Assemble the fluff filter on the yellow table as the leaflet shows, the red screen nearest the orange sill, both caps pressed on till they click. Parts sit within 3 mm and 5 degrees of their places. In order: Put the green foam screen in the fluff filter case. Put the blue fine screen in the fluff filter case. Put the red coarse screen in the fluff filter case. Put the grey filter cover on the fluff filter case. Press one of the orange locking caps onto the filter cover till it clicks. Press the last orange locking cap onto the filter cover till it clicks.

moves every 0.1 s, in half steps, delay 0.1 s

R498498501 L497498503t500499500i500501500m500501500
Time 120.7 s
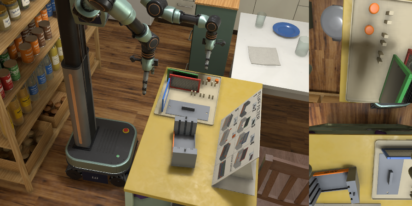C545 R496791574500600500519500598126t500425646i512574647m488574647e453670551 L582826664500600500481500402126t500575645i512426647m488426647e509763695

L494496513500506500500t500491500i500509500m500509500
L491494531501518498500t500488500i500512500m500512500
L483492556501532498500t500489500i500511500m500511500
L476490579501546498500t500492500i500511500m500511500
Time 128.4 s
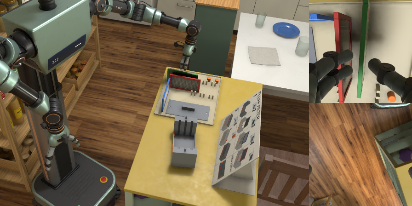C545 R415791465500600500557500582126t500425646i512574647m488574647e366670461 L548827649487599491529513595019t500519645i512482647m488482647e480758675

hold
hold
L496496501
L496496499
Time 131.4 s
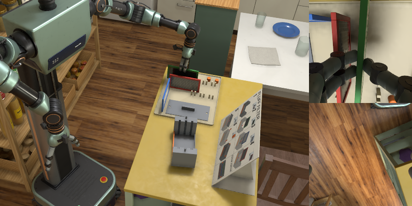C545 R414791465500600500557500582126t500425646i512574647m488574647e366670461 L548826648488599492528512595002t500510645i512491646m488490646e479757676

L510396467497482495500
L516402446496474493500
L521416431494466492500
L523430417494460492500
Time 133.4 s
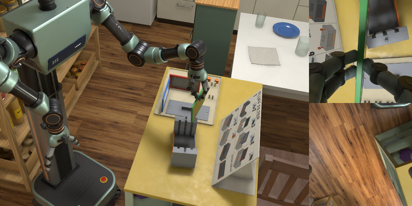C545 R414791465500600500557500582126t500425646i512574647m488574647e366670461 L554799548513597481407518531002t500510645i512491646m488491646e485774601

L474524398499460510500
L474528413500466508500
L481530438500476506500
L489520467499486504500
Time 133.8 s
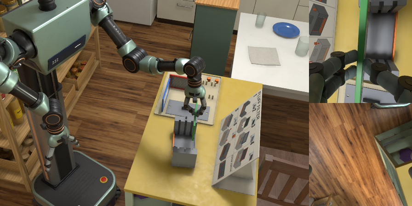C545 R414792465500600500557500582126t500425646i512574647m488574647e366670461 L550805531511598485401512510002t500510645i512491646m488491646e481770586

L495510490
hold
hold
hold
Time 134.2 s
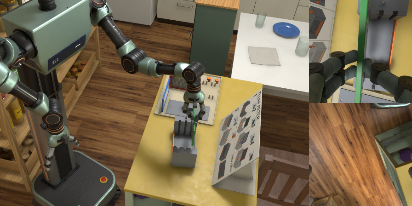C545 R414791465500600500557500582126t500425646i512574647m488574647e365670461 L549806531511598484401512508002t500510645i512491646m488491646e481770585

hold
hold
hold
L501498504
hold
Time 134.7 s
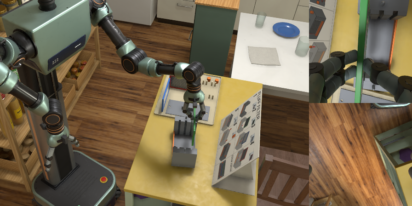C545 R414791465500600500557500582126t500425646i512574647m488574647e366670461 L549806531511598484401512509002t500510645i512491646m488491646e481770585

hold
hold
L499510504501498502500
L499522504
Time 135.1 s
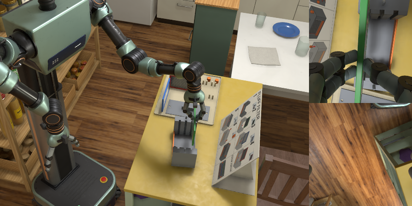C545 R414791465500600500557500582126t500425646i512574647m488574647e366670461 L550807531510598485401511508002t500510645i512491646m488491646e481770585

L499528504
L499526504499500502500
L498518508
L499512510
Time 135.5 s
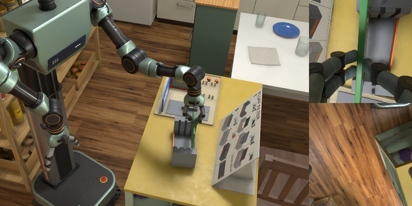C545 R414791465500600500557500582126t500425646i512574647m488574647e366670461 L550812531509598485401510508002t500510645i512491646m488491646e481770586

L500512506
L499518502502500499500
L497532495507500498500
L496546493509500498500
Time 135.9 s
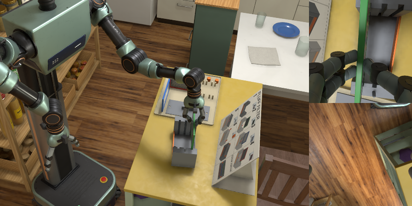C545 R414791465500600500557500582126t500425646i512574647m488574647e366670461 L550818531510599488401511508002t500510645i512491646m488490647e480771586

L497560495506500500500
L498566499
L498566501
L499556504
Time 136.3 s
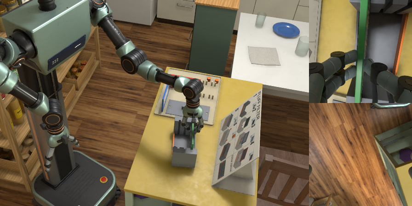C545 R414792465500600500557500582126t500425646i512574647m488574647e366670461 L549830530509599490401510508002t500510645i512491646m488491647e480770585

L499538504
L499524504
hold
hold
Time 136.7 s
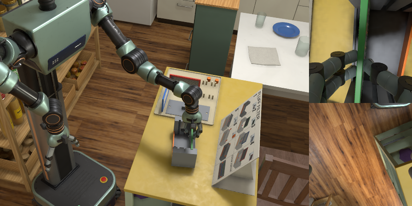C545 R414791465500600500557500582126t500425646i512574647m488574647e366670461 L550836530509599489401510508002t500510645i512491646m488491647e481769585

hold
L497500503t500484493i500514494m500514494
Lt500495498i500505498m500505498
Lt500501500i500499500m500499500
Lt500502500i500498500m500498500
L499500502t500503500i500497500m500497500
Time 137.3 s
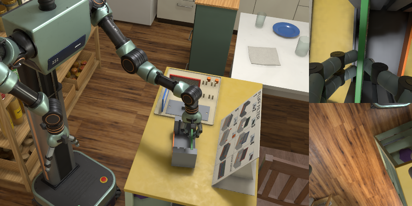C545 R414791465500600500557500582126t500425646i512574647m488574647e366670461 L549836530510599489401510508005t500512645i512489647m488489647e480770585

Lt500503500i500496500m500496500
Li500497500m500497500
Lt500502500
L496492505i500499500m500499500
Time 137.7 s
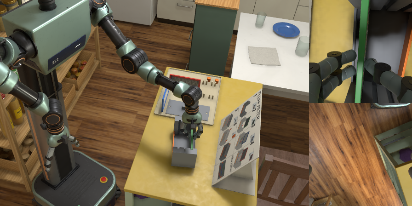C545 R414792465500600500557500582126t500425646i512574647m488574647e366670461 L550836530509599489401510508012t500515645i512486647m488486647e481769585

L495468509t500501500
L494442519t500501500
L485440550502502499500
L473456582504504499500
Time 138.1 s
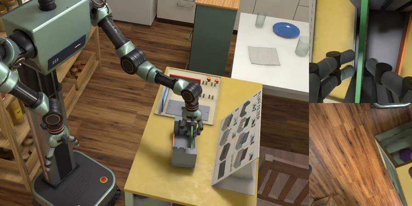C545 R414791465500600500557500582126t500425646i512574647m488574647e366670461 L549829532510599489401511508014t500516645i512485647m488485647e478774588

L466470605504506499500
L464478612504506501500
L464488614504506501500
L464492612504506499500
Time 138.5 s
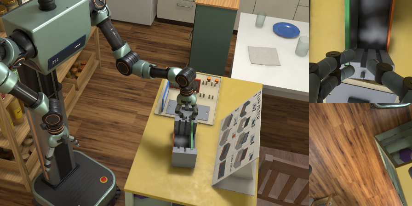C545 R414791465500600500557500582126t500425646i512574647m488574647e365670461 L542823553510599492401511512014t500516645i512485647m488485647e471786603

L464494612504506499500
L464496612504506501500
L464498612504506501500
L464502614504504499500
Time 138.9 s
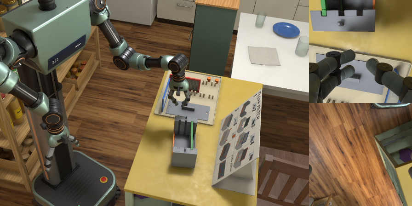C545 R414791465500600500557500582126t500425646i512574647m488574647e366670461 L535822575511599493402512517014t500516645i512485647m488485647e467791626

L464504614504504499500
L465506611504506499500
L465508609
L464512606502506501500
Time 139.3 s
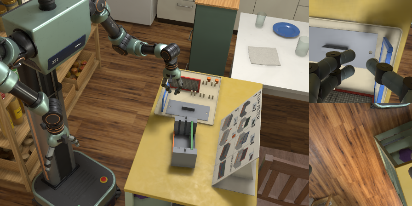C545 R414791465500600500557500582126t500425646i512574647m488574647e366670461 L528823598512599496403513521014t500516645i512485647m488485647e464784657

L471516583502504501500
L479520554502504501500
L490514526
hold
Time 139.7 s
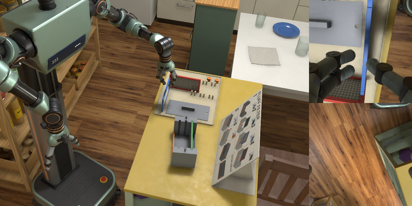C545 R414791466500600500557500582126t500425646i512574647m488574647e366670461 L523827613512599497404512524014t500516645i512485647m488485647e464771675

hold
hold
L498520501t500503500i500497500m500497500
L495542503
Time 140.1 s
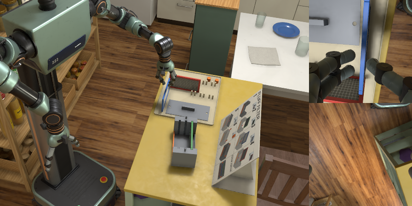C545 R414791465500600500557500582126t500425646i512574647m488574647e366670461 L523827613512599497404512524014t500516645i512485647m488485647e463772675

L495548503
L496542501
L498524499
hold
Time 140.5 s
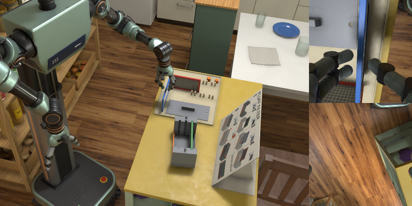C545 R414791465500600500557500582126t500425646i512574647m488574647e366670461 L522837613511599497404512524020t500519645i512482647m488482647e459778671

hold
hold
Lt500495500i500505500m500506500
hold
Lt500495500i500506500m500506500
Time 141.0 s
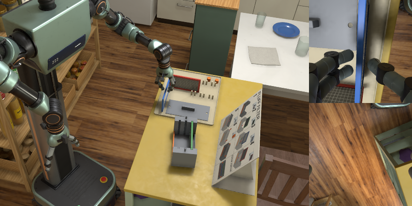C545 R414791465500600500557500582126t500425646i512574647m488574647e366670461 L522837613512599497404512524012t500515645i512486647m488487647e459778671

Lt500495500i500506500m500506500
Lt500495500i500506500m500506500
Lt500495500i500506500m500506500
Lt500496498i500504498m500504498
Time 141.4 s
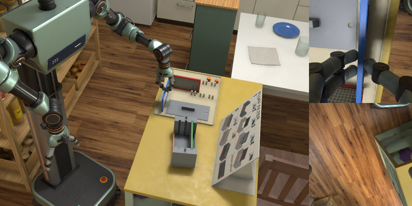C545 R414791465500600500557500582126t500425646i512574647m488574647e366670461 L522837613512599497404512524005t500512646i512490648m488490648e459777671

Lt500487494i500510495m500510495
Lt500479489i500515492m500516492
Lt500477487i500517491m500518491
L498488499t500477487i500518491m500518491
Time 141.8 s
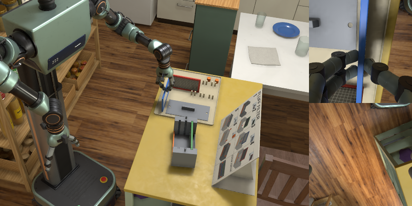C545 R414791465500600500557500582126t500425646i512574647m488574647e366670461 L522837613512599497404512524002t500511645i512491646m488491647e459778671

L499466496499500498500
L503440482496498493500t500478488
L508424461490498484500
L510420438487498479500
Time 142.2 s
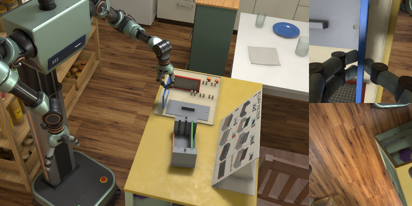C545 R414791465500600500557500582126t500425646i512574647m488574647e366670461 L524827609517598494404518523002t500510645i512491646m488491647e462774673

L514426425486496477500
L515434415485494479500
L517440407487496479500
L521446404488496484500
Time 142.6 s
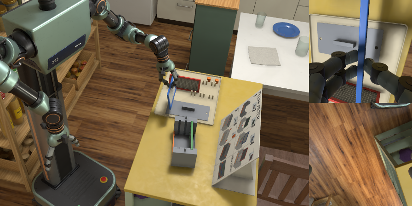C545 R414791465500600500557500582126t500425646i512574647m488574647e366670461 L527813592532594486408534517002t500510645i512491646m488491647e461785658

L521452402491496487500
L521456402494496492500
L522460400495496496500
L524466401497496503500
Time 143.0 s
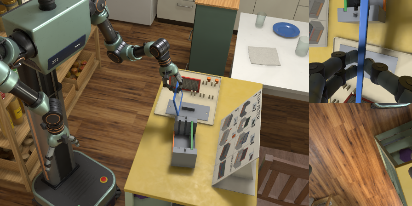C545 R414791465500600500557500582126t500425646i512574647m488574647e366670461 L533803569538591482409540512002t500510645i512491646m488491647e459794626

L523470396500496508500
L523474394504494514500
L526478393507494519500
L527488397510496522500
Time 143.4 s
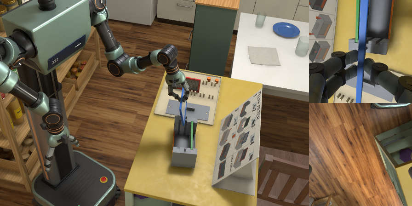C545 R414791465500600500557500582126t500425646i512574647m488574647e366670461 L538799550529594485405531510002t500510645i512491646m488491647e465787596

L524502407510496524500
L520514420510496524500
L514528448507496519500
L506534473503498511500
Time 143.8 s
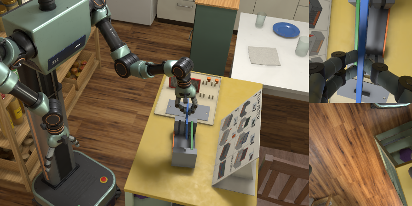C545 R414792465500600500557500582126t500425646i512574647m488574647e366670461 L542803532513599494401513509002t500510645i512491646m488491647e474773582

L502524492
hold
hold
L499498504500500500500
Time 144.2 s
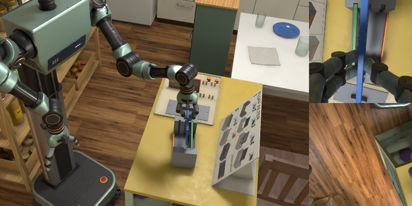C545 R414791465500600500557500582126t500425646i512574647m488574647e365670461 L542805531512599493401513509002t500510645i512491646m488491647e475772582

hold
hold
L501514504501500504500
L501528504500500506500
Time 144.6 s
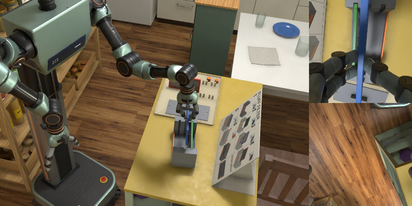C545 R414792465500600500557500582126t500425646i512574647m488574647e366670461 L542806531511599494401511509002t500510645i512491646m488491647e475772582

L501532504501500504500
L501524504
L500518508
L499512510
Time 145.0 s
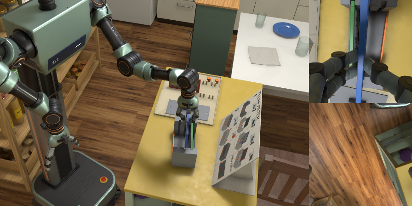C545 R414791465500600500557500582126t500425646i512574647m488574647e366670461 L542812532509599495401509509002t500510645i512491646m488491647e476772583

L498512508502500501500
L499516502
L499530496506500500500
L498546493509500498500
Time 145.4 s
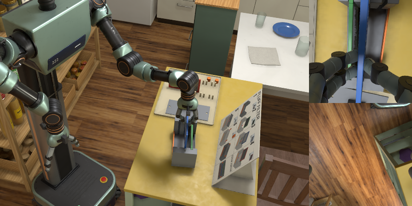C545 R414791465500600500557500582126t500425646i512574647m488574647e366670461 L543816532508600497401509509002t500510645i512492646m488491647e476772582

L497562495
L498568499
L497566503
L497558503
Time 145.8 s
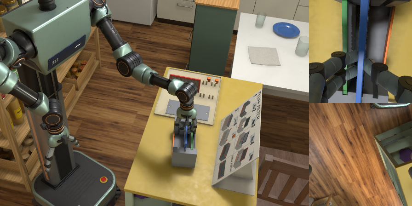C545 R414792465500600500557500582126t500425646i512574647m488574647e366670461 L542830531509600500401509510002t500510645i512491646m488491647e475772582

L499540504
L499522502
L499508502
hold
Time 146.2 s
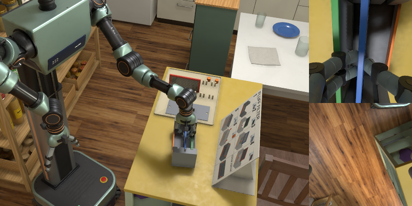C545 R414791465500600500557500582126t500425646i512574647m488574647e366670461 L542836531509600499401509510002t500510645i512492646m488492647e475772582

hold
hold
Lt500483491i500513494m500514493
Lt500494497i500504498m500505498
Lt500501500i500499500m500499500
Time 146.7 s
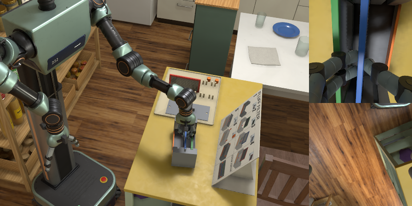C545 R414791465500600500557500582126t500425646i512574647m488574647e366670461 L542836531509600499401509510003t500511645i512491646m488491647e476772582

Lt500502500i500498500m500498500
Lt500503500i500496500m500496500
Lt500503500i500495500m500495500
hold
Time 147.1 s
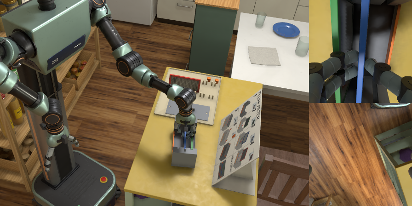C545 R414791465500600500557500582126t500425646i512574647m488574647e366670461 L542836531509600499401509510009t500515645i512489646m488489646e475772582

Lt500501500i500495501m500495501
L501496504i500495501m500495501
L500474508i500495501m500495501
L501448519500494500500t500499500
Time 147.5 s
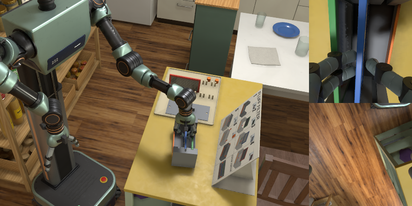C545 R414792465500600500557500582126t500425646i512574647m488574647e366670461 L542834531509600499401509510013t500516645i512486646m488486646e475773582

L503444551500480500500m500497501
L505454587500468500500t500501500i500500501m500499500
L506468611502460501500t500501500i500501500m500501500
L506478612500458500500
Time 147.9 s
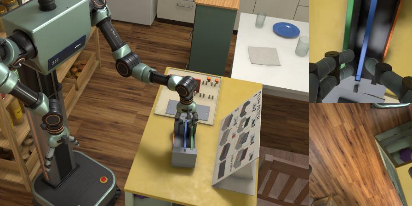C545 R414791465500600500557500582126t500425646i512574647m488574647e365670461 L543825545510600501401510491015t500516645i512484647m488484647e474779591

L508486613500458500500
L508492613500458500500
L508492611502458501500
L506494611502458501500
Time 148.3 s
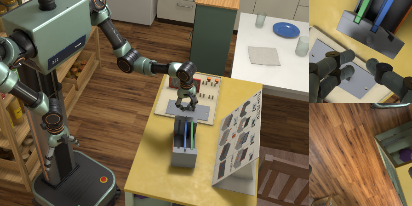C545 R414791465500600500557500582126t500425646i512574647m488574647e366670461 L545823571509599504410510459014t500516645i512485647m488485647e475785608

L506494611500458500500
L507496615500456500500
L508498613500456500500
L508500613502458501500
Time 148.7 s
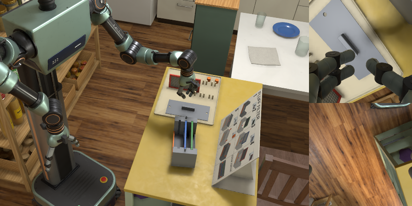C545 R414791465500600500557500582126t500425646i512574647m488574647e366670461 L547822591508599507424510436014t500516645i512485647m488485647e477785628

L508502613502458501500
L506502612500458500500
L506504612500456500500
L506504612500458500500
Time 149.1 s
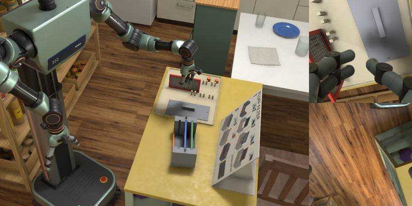C545 R414791465500600500557500582126t500425646i512574647m488574647e366670461 L548823614506599509447511416014t500516645i512485647m488485647e478779650

L506508611500458500500
L506510606502460499500
L505516581502468499500
L502518549500480500500
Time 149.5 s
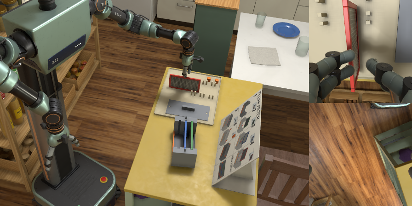C545 R414791465500600500557500582126t500425646i512574647m488574647e366670461 L550826635503599511473512405014t500516645i512485647m488485647e478770665

L499514525
hold
hold
hold
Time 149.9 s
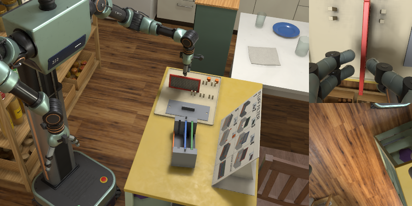C545 R414791465500600500557500582126t500425646i512574647m488574647e366670461 L550828637502599511475511404014t500516645i512485647m488485647e478769667

L498498501
hold
L498510499t500503500i500497500m500497500
L499528498501500498500
L497540497
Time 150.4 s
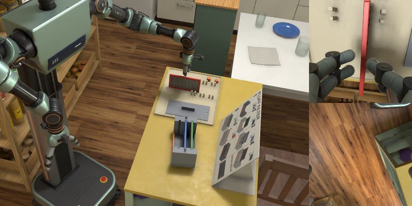C545 R414791465500600500557500582126t500425646i512574647m488574647e366670461 L550830637503599511475512404018t500518645i512483647m488483647e477770666

L496544499
L498532501
L498516501
hold
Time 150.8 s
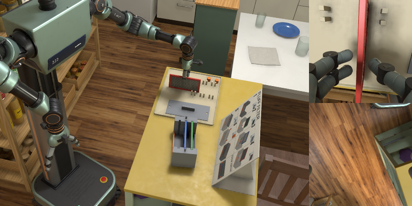C545 R414791465500600500557500582126t500425646i512574647m488574647e366670461 L550837637503599512475512404020t500519645i512482647m488482647e476773663

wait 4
L498496499
hold
hold
hold
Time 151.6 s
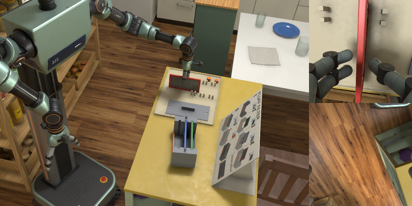C545 R414791465500600500557500582126t500425646i512574647m488574647e366670461 L550837637503599512475512404020t500519645i512482647m488482647e476773663

Lt500495500i500505500m500506500
hold
Lt500495500i500505500m500506500
Lt500495500i500505500m500506500
Lt500495500i500505500m500506500
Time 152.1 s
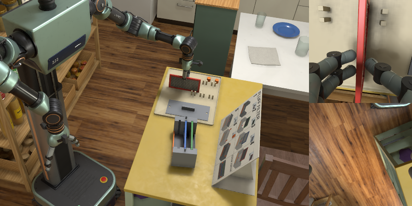C545 R414791465500600500557500582126t500425646i512574647m488574647e366670461 L550837637503599512475512404007t500512645i512488647m488489647e476773663

Lt500495500i500505500m500506500
Lt500501500i500505500m500501499
Lt500492496i500506497m500508496
Lt500483491i500512494m500514493
